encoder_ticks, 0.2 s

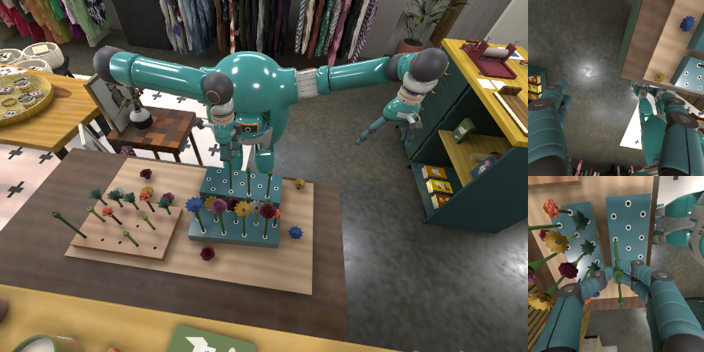R joints 143 59 -92 103 -53 87 83, 419 -74 259, -1 4 -100, -97 23 2, 4, tips 0 -11 145, 12 9 146, -12 11 147. L joints 136 94 -84 91 -66 115 -60, 426 395 324, 0 0 -100, 0 -100 0, 126, tips 0 75 145, 12 -74 147, -12 -74 147. Torso joints 432. Base. Camera 933 -30 823, -61 8 -79, 7 100 5
3676,2722,1004,3214,1442,3040,2997,4,0,-11,145,12,9,146,-12,11,147,3600,3121,1090,3084,1299,3358,1369,126,0,75,145,12,-74,147,-12,-74,147,432,0,0,2048

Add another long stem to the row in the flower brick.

3658,2750,1009,3235,1440,3015,2989,0,0,-3,142,12,4,144,-12,2,144,3599,3120,1090,3083,1298,3358,1369,126,0,75,145,12,-74,147,-12,-74,147,432,0,0,2048
